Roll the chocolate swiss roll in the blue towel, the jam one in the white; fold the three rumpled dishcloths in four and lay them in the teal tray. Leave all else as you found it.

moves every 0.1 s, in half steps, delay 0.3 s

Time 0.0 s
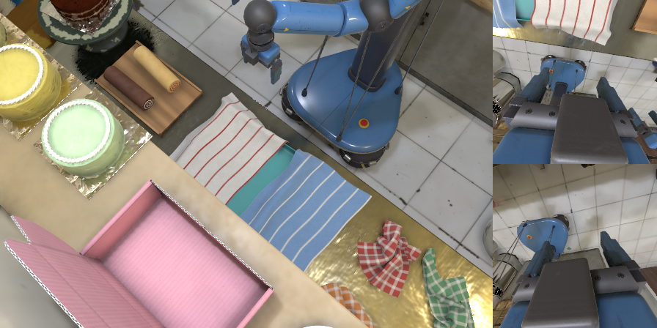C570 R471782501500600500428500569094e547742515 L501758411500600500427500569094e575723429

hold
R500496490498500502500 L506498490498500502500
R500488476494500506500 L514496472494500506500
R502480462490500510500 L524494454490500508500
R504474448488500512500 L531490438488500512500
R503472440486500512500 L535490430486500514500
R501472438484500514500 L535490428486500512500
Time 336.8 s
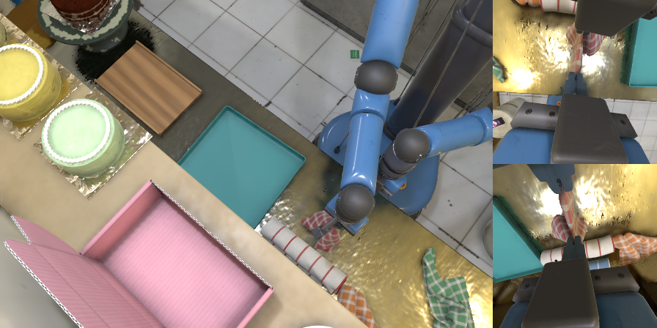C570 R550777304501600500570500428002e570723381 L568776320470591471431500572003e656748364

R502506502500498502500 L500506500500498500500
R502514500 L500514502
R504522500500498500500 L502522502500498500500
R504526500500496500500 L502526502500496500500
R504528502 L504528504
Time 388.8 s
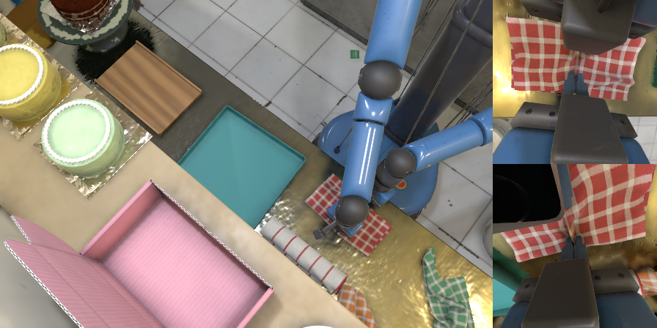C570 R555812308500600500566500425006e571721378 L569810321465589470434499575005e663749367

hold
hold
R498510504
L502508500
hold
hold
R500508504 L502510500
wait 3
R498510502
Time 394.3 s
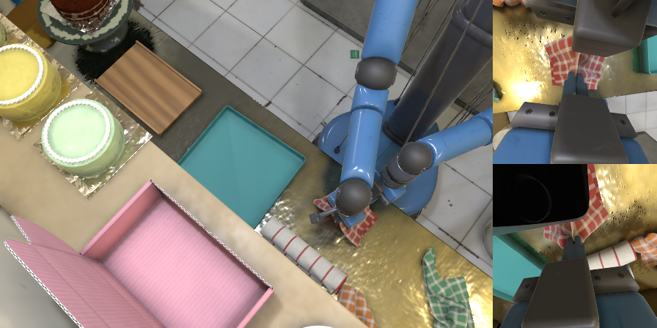C570 R553790310501600499550498414002e572730388 L570788320462589476450502586005e663749367

R488476514496526498500 L492476498494524498500
R486480516494526498500 L492478498494524498500
R484482516494524498500 L490480500494524498500
R482482516494524500500 L486482500494524500500
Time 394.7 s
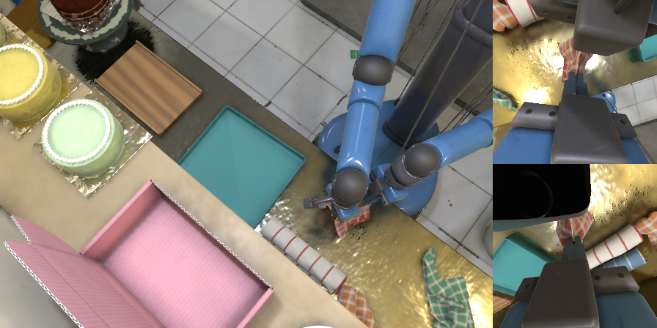C570 R550783313502600496533495406002e571732392 L569782319459589481468505594005e661749366

R480484518494524500500 L482484502494524500500
R478486518492524500500 L480486504492524498500
R478486520492524500500 L478486504492524498495
R476488520492524500500 L476486506492524500500
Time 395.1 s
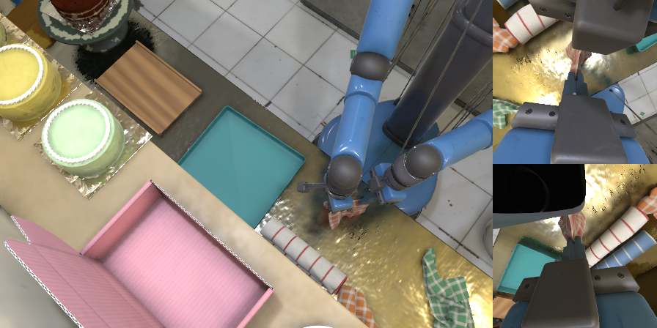C570 R547779316502600491514490401002e571735397 L566777319457589485486510598005e659748365

R474488520492524500500 L474488506492524502500
R474488522492524500500 L474490506490524502500
R474490522492524502500 L472488506490522500500
R474490522490522502500 L472490508492522502500
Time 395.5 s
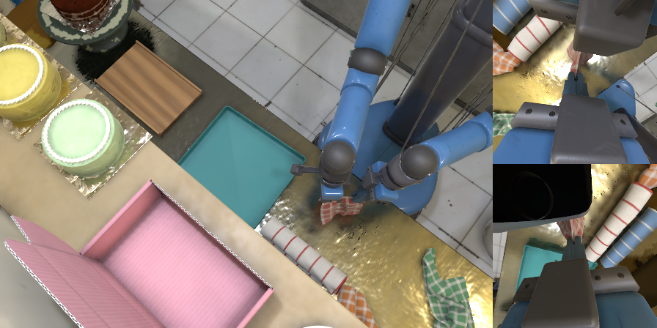C570 R542776321499599485496484401002e570738402 L561774320455588488504516599003e655748363

R472490522490522502500 L470492508492524502500
R472492522492524502500 L470492508490524502500
R472494524492524504500 L470492508490524502500
R472496524490524504500 L468494508492524504500
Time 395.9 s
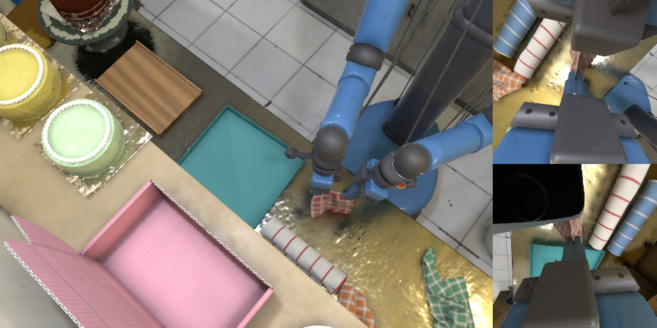C570 R536773326495597478479478405002e570740408 L555772321452587490521523595003e651747361

R472496524492524504500 L468496510492522504500
R472496524492524504500 L466496512490522504500
R472496526492522506500 L466496510490522506500
R472496524492520506500 L466496512492522506500
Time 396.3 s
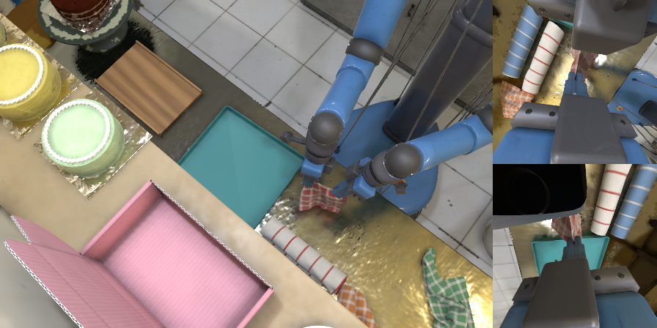C570 R530772331489596473462471412002e571743414 L548771323448585493538530588003e647747359

R474498522492520506500 L468496512492520504500
R478498518494516504500 L474496510494514504500
R484500514496510502500 L482500508496510504500
R490500508498506502500 L490500504
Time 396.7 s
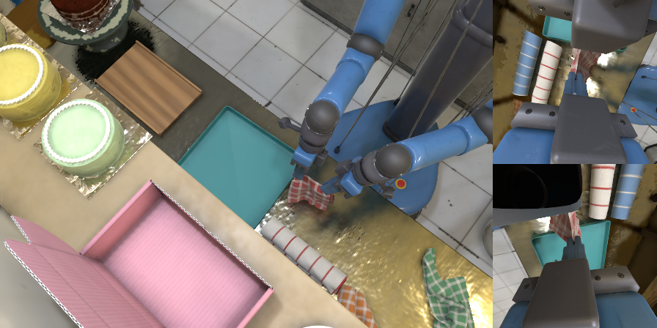C570 R524771336481593469450464422002e572745419 L540770326444583497550537578003e643746358

hold
hold
hold
hold
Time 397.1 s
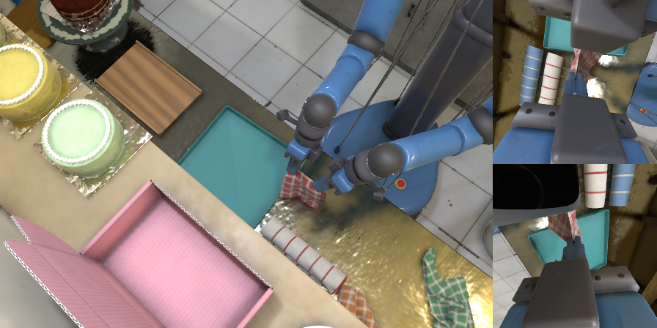C570 R520771339476592468444460428002e573745422 L536770327442581499556541572003e641745358

hold
hold
hold
hold
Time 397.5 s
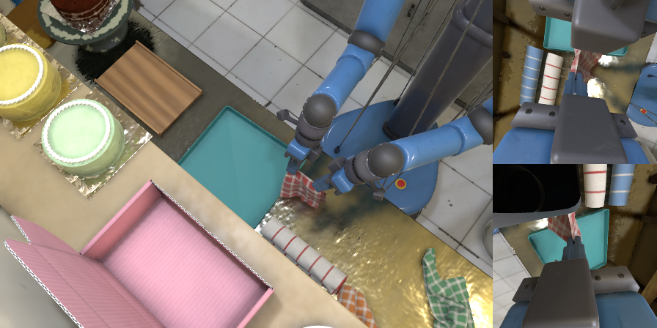C570 R520771339476592468444460428002e573745422 L536770327442581499555541573003e641745358

hold
hold
hold
B500499500
